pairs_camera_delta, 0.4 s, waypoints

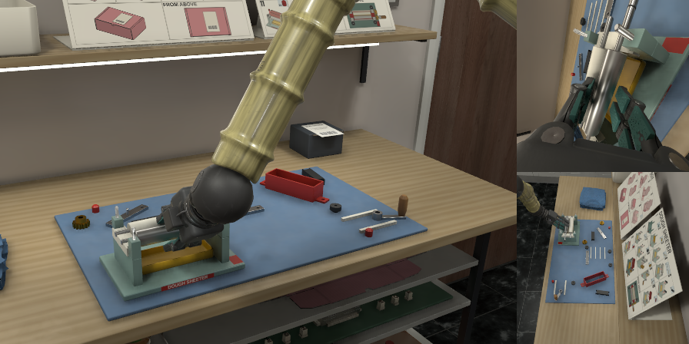R -145 102 1003, -41 31 86, 28 94 -20, 38. Base. Camera 562, 3 -93 -37

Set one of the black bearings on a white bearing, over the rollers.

position x=+25 y=-52 z=-64 | base forward=+0 left=+0 turn_left=+0.0
